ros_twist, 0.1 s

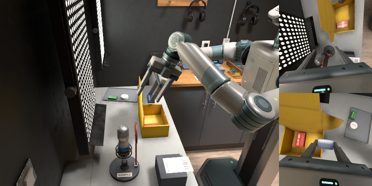R 678 -112 125, 42 -2 -91, -4 -100 0, 69. L 738 172 313, 42 -5 -90, -91 -1 -42, 81. Base. Camera 853 892 754, -9 -86 -51, -100 10 1

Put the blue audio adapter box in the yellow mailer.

right_twist: {linear: {x: -0.039, y: 0.166, z: -0.011}, angular: {x: -0.01, y: 0.00, z: 0.11}}
right_gripper: {position: 0.066}
left_twist: {linear: {x: 0.001, y: 0.003, z: -0.001}, angular: {x: 0.00, y: 0.00, z: 0.00}}
left_gripper: {position: 0.082}
cmd_vel: {linear: {x: 0.000, y: 0.000}, angular: {z: 0.00}}
